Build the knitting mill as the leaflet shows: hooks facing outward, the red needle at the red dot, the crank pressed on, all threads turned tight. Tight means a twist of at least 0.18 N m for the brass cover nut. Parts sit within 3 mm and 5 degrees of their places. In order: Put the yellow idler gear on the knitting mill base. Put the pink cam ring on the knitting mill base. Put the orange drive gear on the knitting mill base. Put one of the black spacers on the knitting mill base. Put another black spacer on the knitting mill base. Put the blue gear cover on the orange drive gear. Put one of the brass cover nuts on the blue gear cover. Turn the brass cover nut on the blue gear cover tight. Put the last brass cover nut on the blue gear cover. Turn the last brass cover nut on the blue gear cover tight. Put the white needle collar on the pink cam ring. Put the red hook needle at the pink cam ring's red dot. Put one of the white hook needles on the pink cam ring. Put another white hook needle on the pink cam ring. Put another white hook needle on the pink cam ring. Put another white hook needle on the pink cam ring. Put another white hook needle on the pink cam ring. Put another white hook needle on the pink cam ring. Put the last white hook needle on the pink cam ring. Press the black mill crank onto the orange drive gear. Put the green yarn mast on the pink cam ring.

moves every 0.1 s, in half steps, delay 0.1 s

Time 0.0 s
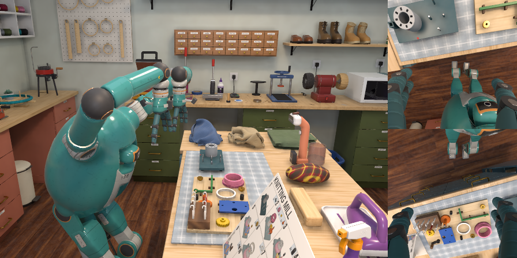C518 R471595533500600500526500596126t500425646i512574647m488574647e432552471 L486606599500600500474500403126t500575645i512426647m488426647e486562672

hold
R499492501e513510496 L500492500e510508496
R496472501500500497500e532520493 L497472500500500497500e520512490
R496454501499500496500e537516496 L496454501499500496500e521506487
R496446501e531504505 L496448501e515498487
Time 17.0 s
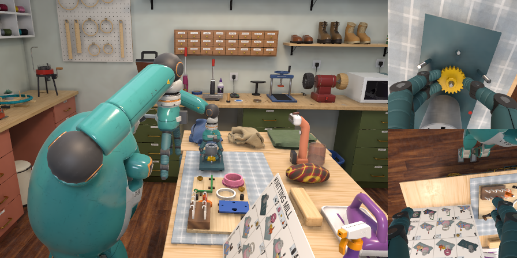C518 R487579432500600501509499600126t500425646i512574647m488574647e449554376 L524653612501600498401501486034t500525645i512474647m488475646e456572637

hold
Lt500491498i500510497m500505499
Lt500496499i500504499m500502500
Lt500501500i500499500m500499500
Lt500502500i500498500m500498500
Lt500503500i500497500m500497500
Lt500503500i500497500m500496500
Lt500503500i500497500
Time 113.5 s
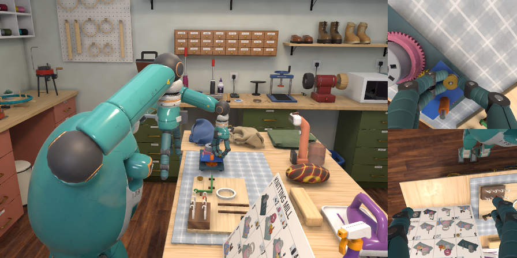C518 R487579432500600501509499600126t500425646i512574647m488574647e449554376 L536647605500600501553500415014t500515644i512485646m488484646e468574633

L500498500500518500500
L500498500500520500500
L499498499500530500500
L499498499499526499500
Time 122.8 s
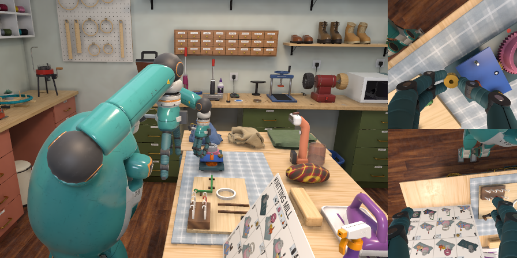C518 R487579432500600501509499600126t500425646i512574647m488574647e449554376 L513640595498600499549502587017t500517645i512483646m488484646e452567637

L504488537499416501500
L504488537501418501500t500490496
L504492534501426501500t500488496i500509497m500509497
L503498530499434501500
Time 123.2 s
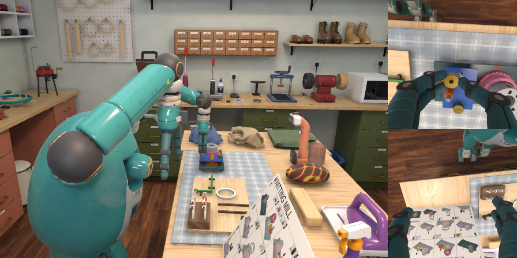C518 R487579432500600501509499600126t500425646i512574647m488574647e449554376 L513638603499600498489502599017t500518645i512483646m488484646e448566637

L500510518500458500500
L500518508500484500500
L499514501500496500500
Lt500491497i500507498m500507498
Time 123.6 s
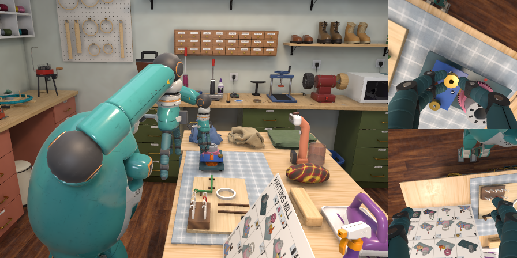C518 R487579432500600501509499600126t500425646i512574647m488574647e449554376 L513640607499600497463503593016t500517645i512483646m488484646e447566638

hold
Lm500506498
L501500499t500492497
L504504499501500499500
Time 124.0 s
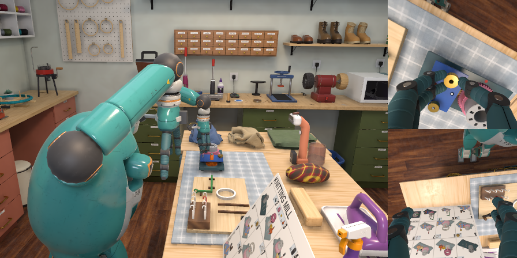C518 R487579432500600501509499600126t500425646i512574647m488574647e449554376 L513640607499600497463503593017t500517645i512483646m488484646e447566638

L506508497504500499500
L503510497504500499500
L499510499
L499510501
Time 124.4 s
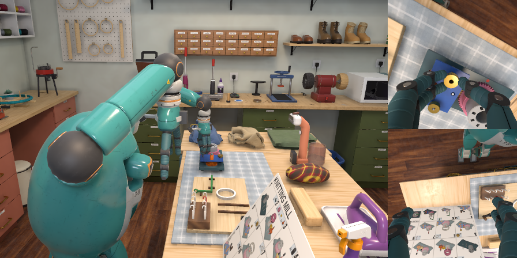C518 R487579432500600501509499600126t500425646i512574647m488574647e449554376 L514642606500600499463501593017t500517645i512483646m488484646e448567638

L500510500
L500512500t500491496i500508497m500507497
L497514500t500489496i500509497m500509497
L497514500t500487494i500510496m500510496
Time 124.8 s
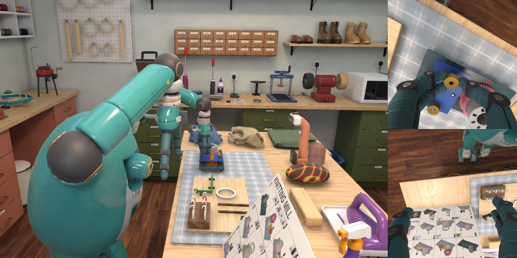C518 R487579432500600501509499600126t500425646i512574647m488574647e449554376 L514643606501600499463501593017t500517645i512484646m488484646e448567638

L499512501t500486495
L500504500t500491497i500507498m500507498
Lt500490496i500508497m500508497
Lt500489495i500509497
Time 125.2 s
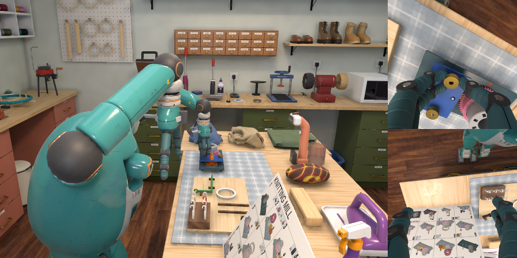C518 R487579432500600501509499600126t500425646i512574647m488574647e449554376 L514645606500600499463501593017t500517645i512483646m488484646e448567638

Lt500491497i500507498m500507498
L501500501500504500500t500489496i500508497m500508497
L501500501501542499500t500486494i500511496m500511496
L501500501503584500500t500485494i500512496m500512496
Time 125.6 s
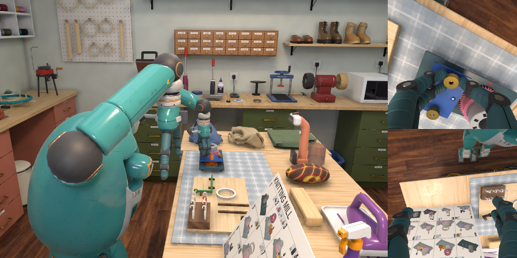C518 R487579432500600501509499600126t500425646i512574647m488574647e449554376 L514645606501600500476500597016t500517645i512483646m488484646e448567638

L503500500503604500500t500483493i500514495m500513495
L503500500503610500500t500481492i500515494m500515494
L501500501500610500500i500516494m500516494
L501500501500610500500
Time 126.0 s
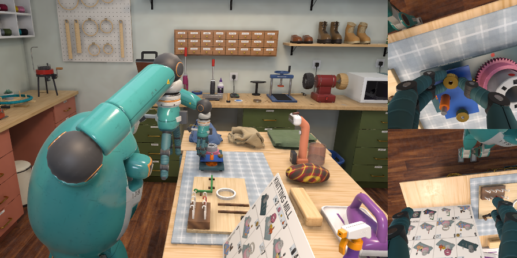C518 R487579432500600501509499600126t500425646i512574647m488574647e449554376 L514645606500600501553500585016t500516645i512483646m488484646e449568637

L503500500500610500500t500483492m500515494
L501500499500610500500
L501500501500608500500
L501500501501608499500t500484493i500515495m500514495
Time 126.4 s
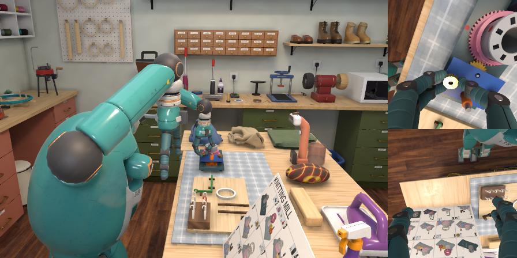C518 R487579432500600501509499600126t500425646i512574647m488574647e449554376 L515645606500600500598500517016t500516645i512483646m488484646e450568638

L500500500501610499500
L501500501500612500500
L503500500500608500500t500485493i500514494
L503500500500608500500t500486494m500513495
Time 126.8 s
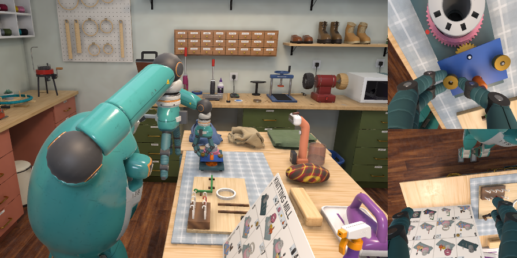C518 R487579432500600501509499600126t500425646i512574647m488574647e449554376 L514645605500600500579501439016t500516645i512483647m488484646e450568638

L500500500500610500500i500513494
L500500500499612499500i500512495
L501500501499610499500
L501500501501610499500t500483493i500514495m500514495
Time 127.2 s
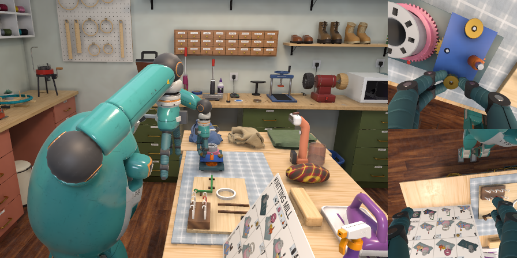C518 R487579432500600501509499600126t500425646i512574647m488574647e449554376 L514645605499600500508500400016t500517645i512484646m488484646e449568638

L501500501501610499500
L501500501500608500500
L501500501500608500500
L500500500500604500500t500486494i500511495m500510496
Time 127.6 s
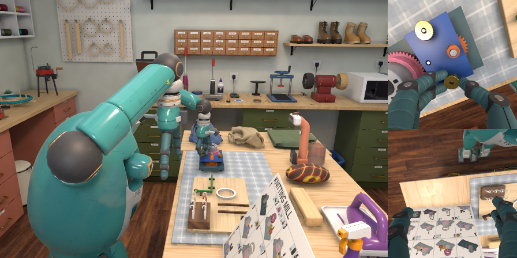C518 R487579432500600501509499600126t500425646i512574647m488574647e449554376 L514645606499600501432500427016t500517645i512484646m488485646e449568638

L501500499500568500500t500494498i500504499m500504499
L501498499499522499500t500501500i500499500m500499500
L501496499499464499500t500502500i500498500m500498500
L501494499500416500500t500503500i500497500m500497500
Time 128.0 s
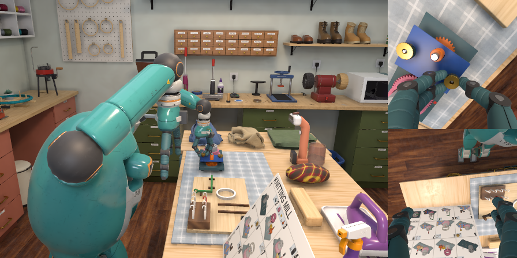C518 R487579432500600501509499600126t500425646i512574647m488574647e449554376 L514645606500600501420501440020t500520645i512483647m488483646e449568638

L503494500500394500500i500497500m500497500
L503492500500390500500
L500492500500390500500m500499500
L500494500500392500500i500499500m500499500
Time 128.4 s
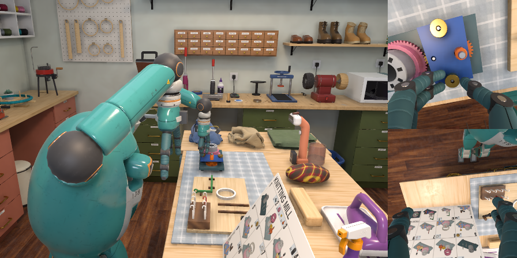C518 R487579432500600501509499600126t500425646i512574647m488574647e449554376 L514643605500600501489501401024t500521645i512480647m488481646e449568638

L501498499500392500500t500501500i500499500
L503500500500390500500i500499500m500498500
L501500501500390500500i500499500
L501500501500392500500m500499501
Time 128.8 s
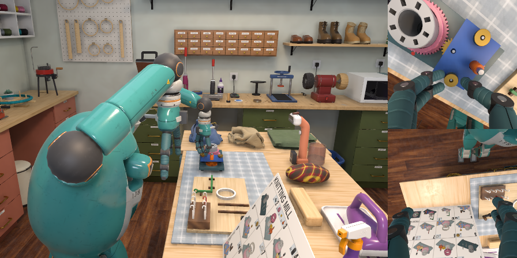C518 R487579432500600501509499600126t500425646i512574647m488574647e449554376 L515643606500600501566501425026t500522645i512479647m488479646e449568638

L501500501500390500500
L501500501499390499500
L499500501500390500500
L499500501500390500500
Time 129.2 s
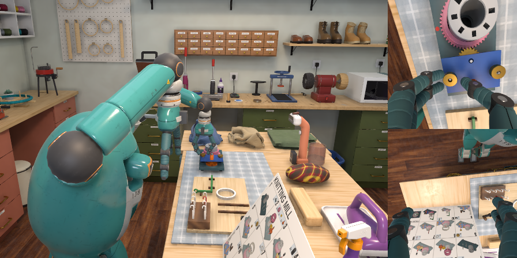C518 R487579432500600501509499600126t500425646i512574647m488574647e449554376 L515643606500600501600500498027t500522645i512479647m488479647e449568638

L500500503500390500500
L500500503500390500500
L499502501500392500500
L499502501500392500500
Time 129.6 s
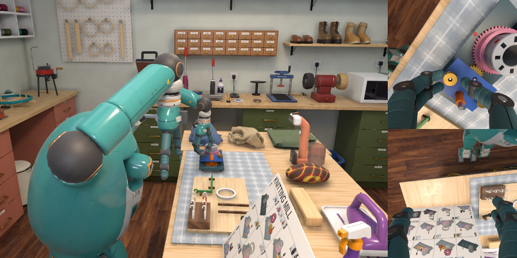C518 R487579432500600501509499600126t500425646i512574647m488574647e449554376 L515643606500600501569499573027t500522645i512479647m488479647e449568638

L499504501500390500500
L497508500500390500500
L499510499500392500500e500494497
L499508499500396500500t500497500i500504500m500504500
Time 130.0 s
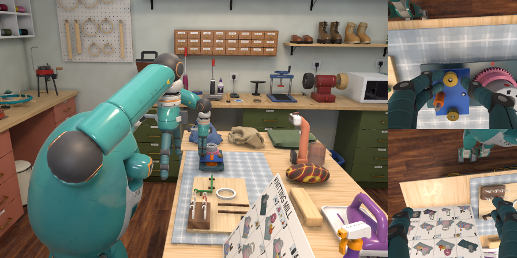C518 R487579432500600501509499600126t500425646i512574647m488574647e449554376 L514645607500600501499499600027t500522645i512479647m488479647e449568638

L499506499500418500500t500496499i500504499m500504499
L500506500500468500500t500482493i500514495m500514495
L500502500500494500500t500497499i500502499m500503499
Lt500487495i500512496m500511496
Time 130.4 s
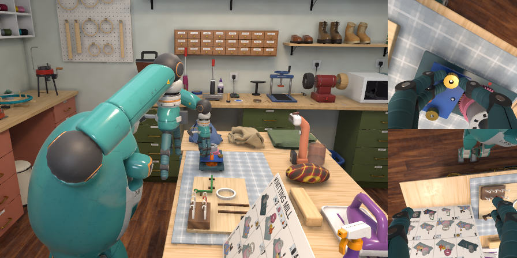C518 R487579432500600501509499600126t500425646i512574647m488574647e449554376 L514645606500600501463499593017t500517644i512483646m488484646e449567638

Lt500478490i500519493m500517493
L500500500500506500500t500475488i500521492m500519492
L501500501500542500500t500477489i500519493m500517493
L501500501500584500500t500484493i500514495m500512496
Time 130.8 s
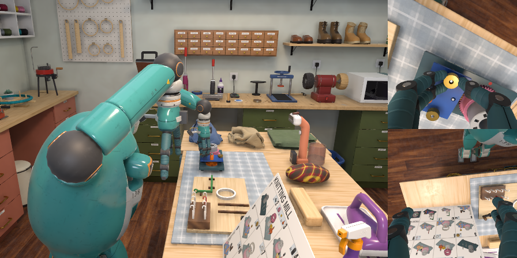C518 R487579432500600501509499600126t500425646i512574647m488574647e449554376 L514645606500600501476499597015t500516644i512483646m488485645e449567638

L501500501500604500500t500487495i500511496m500510497
L503500500500610500500t500489495m500509497
L503500500500610500500t500490496i500510497m500509497
L503500500500610500500m500508497
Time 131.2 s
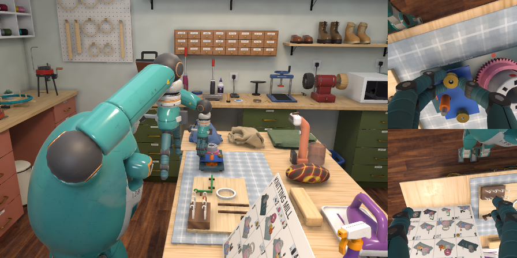C518 R487579432500600501509499600126t500425646i512574647m488574647e449554376 L514645606500600500554500584016t500517644i512483646m488484646e449568638

L501500501501610499500t500489496m500509497
L501500501501610499500t500488495i500512495m500511496
L503500500500608500500t500486494i500514495m500512496
L501500501500610500500t500487495
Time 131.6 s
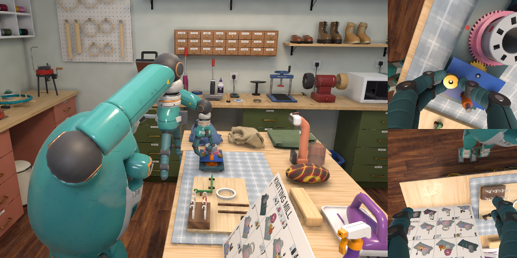C518 R487579432500600501509499600126t500425646i512574647m488574647e449554376 L515645606500600500598500518016t500517644i512483646m488484646e450568638

L501500501501610499500i500513496
L501500501501610499500
L501500501500610500500
L503500500500610500500t500488495i500511496m500510496
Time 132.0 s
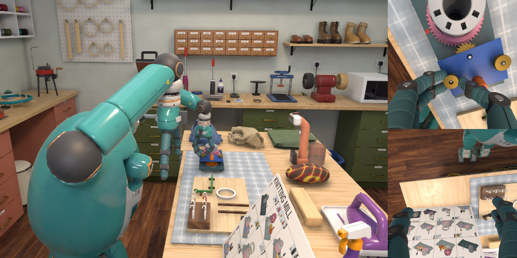C518 R487579432500600501509499600126t500425646i512574647m488574647e449554376 L514645605500600501579501439016t500517645i512484646m488484646e450568638

L503500500500610500500t500489495i500510496m500509497
L501500501499610499500t500489496i500509497m500508497
L501500501499610499500t500490496
L503500500501610499500t500489496
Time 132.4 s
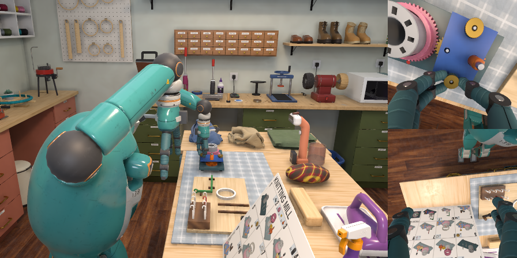C518 R487579432500600501509499600126t500425646i512574647m488574647e449554376 L514645605500600500508500400016t500518645i512484646m488484646e449568638

L503500500501610499500
L501500501500610500500
L501500501500610500500
L503500500500604500500
